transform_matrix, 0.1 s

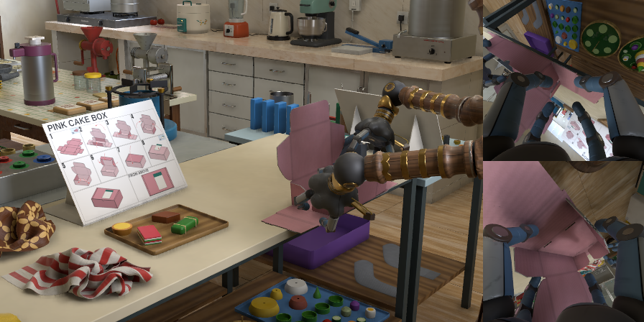R 522 -113 68, 2 65 -76, -11 76 64, 143, tips 0 -76 179, 89 1 179, 0 87 179, -90 -1 179. L 422 212 67, 63 -49 -60, -47 37 -80, 64, tips 0 42 179, 42 0 178, 0 -42 178, -41 0 178. Base. Camera -624 1669 734, 65 -70 -29, -74 -68 0
right matrix: -0.994 -0.109 0.023 0.522 -0.068 0.757 0.650 -0.113 -0.088 0.644 -0.760 0.068; gripper: 0.143; thumb: 0.000 -0.076 0.179; index: 0.089 0.001 0.179; middle: 0.000 0.087 0.179; ring: -0.090 -0.001 0.179
left matrix: -0.613 -0.475 0.632 0.422 -0.790 0.368 -0.490 0.212 0.000 -0.799 -0.601 0.067; gripper: 0.064; thumb: 0.000 0.042 0.179; index: 0.042 0.000 0.178; middle: 0.000 -0.042 0.178; ring: -0.041 0.000 0.178
base: 0.000 0.000 0.000

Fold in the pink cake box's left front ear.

right matrix: -0.994 -0.105 0.015 0.521 -0.066 0.728 0.682 -0.108 -0.083 0.677 -0.731 0.061; gripper: 0.155; thumb: 0.000 -0.089 0.179; index: 0.087 0.000 0.179; middle: 0.000 0.086 0.179; ring: -0.087 0.000 0.179
left matrix: -0.612 -0.476 0.632 0.423 -0.791 0.366 -0.490 0.212 0.002 -0.799 -0.601 0.067; gripper: 0.066; thumb: 0.000 0.043 0.179; index: 0.043 0.000 0.178; middle: 0.000 -0.043 0.178; ring: -0.042 0.000 0.179
